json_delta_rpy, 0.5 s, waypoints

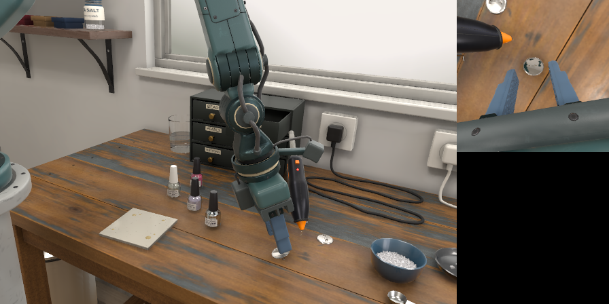R 290 -331 40, 22 -25 -94, -75 -66 0, 40. Camera -197 -491 368, 83 44 -35, 48 -88 4

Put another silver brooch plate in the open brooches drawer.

{"arm": {"position": {"x": 5.8, "y": -6.5, "z": -24.7}, "rotation": {"roll": 0.0, "pitch": 0.0, "yaw": -0.1}}}
